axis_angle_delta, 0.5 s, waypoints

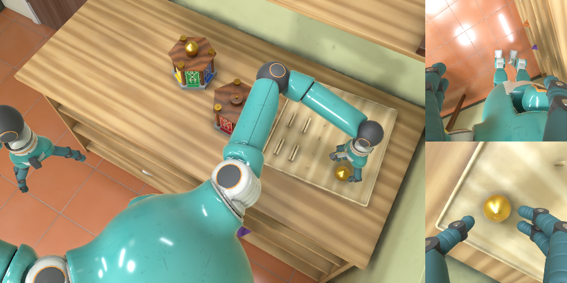R 31 -632 66, 0 0 -100, 97 -26 0, 58, tips 0 -38 145, 12 37 147, -12 37 146. L 300 146 377, 0 0 -100, 0 -100 0, 126, tips 0 75 145, 12 -74 147, -12 -74 147. Base. Camera -225 -51 1257, 41 -19 -89, -47 -88 -3

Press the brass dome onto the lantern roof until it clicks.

right position: 0.0 0.0 -4.2; rotation: 0.34 -0.84 -0.42 0.6; gripper: 5.8; thumb: 0.0 0.0 0.0; index: 0.0 0.0 0.0; middle: 0.0 0.0 0.0
left position: -0.1 0.0 0.0; rotation: -0.58 0.80 -0.16 0.2
base: 0.0 0.0 0.0
